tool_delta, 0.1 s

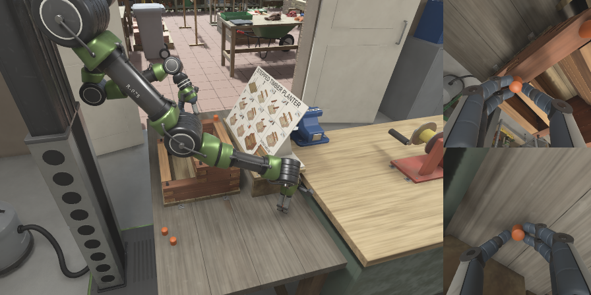R 250 780 705, 1 100 0, -51 1 -86, 19, tips 0 -18 146, 12 18 147, -12 17 147. L -146 609 1065, -5 100 -2, 86 3 -51, 10, tips 0 14 144, 12 -15 145, -12 -11 146. Base. Camera 1626, 0 59 81, 100 -1 0

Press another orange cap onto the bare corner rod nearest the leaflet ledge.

R500501500500500500490t500506500i500495500m500494500 L500500517500500500490t500480491i500520491m500517492 B500500500
